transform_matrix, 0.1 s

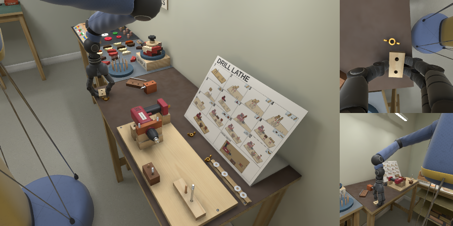R 509 21 21, 0 0 -100, -97 25 0, 32, tips 0 -28 176, 15 27 177, -15 26 177. Base. Camera 244 -1098 749, 41 66 -63, 85 -53 0
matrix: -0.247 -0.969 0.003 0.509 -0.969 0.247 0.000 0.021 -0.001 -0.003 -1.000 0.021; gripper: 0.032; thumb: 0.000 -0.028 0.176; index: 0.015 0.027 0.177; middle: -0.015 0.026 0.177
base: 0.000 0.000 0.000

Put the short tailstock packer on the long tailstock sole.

matrix: -0.247 -0.969 0.001 0.508 -0.969 0.247 0.000 0.020 0.000 -0.001 -1.000 0.020; gripper: 0.016; thumb: 0.000 -0.006 0.167; index: 0.015 0.010 0.172; middle: -0.015 0.009 0.172
